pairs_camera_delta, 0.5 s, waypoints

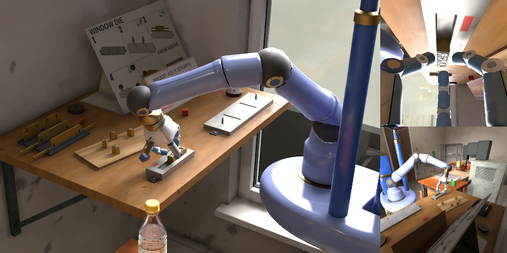R -50 64 1762, 28 51 82, -55 -61 57, 28, tips 0 -23 146, 20 11 145, -17 10 146. Base. Camera 911, 2 -89 -45

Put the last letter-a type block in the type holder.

position x=-66 y=-52 z=+33 rotation rx=-1.3 ry=-17.5 rz=-7.7 grip=+2 thumb thumb_x=+0 thumb_y=-1 thumb_z=+1 index index_x=+0 index_y=+0 index_z=+1 middle middle_x=-2 middle_y=+2 middle_z=+0 | base forward=+0 left=+0 turn_left=+0.0
